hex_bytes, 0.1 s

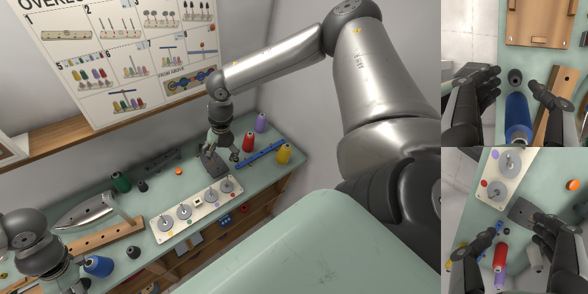R 3 605 447, 1 100 4, -94 0 35, 65, tips 0 -42 145, 23 40 147, 0 40 146, -23 39 147. L -423 684 49, -22 96 -15, -54 1 84, 48, tips 0 34 145, 23 -32 146, 0 -32 147, -23 -32 147. Base. Camera 756, 0 78 63, 100 0 0

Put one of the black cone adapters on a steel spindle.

7FC7FE8028008008007DA8008008008008008008008008008008008007E5802855800800800B718007D880080082880080082E80080082E800800800800
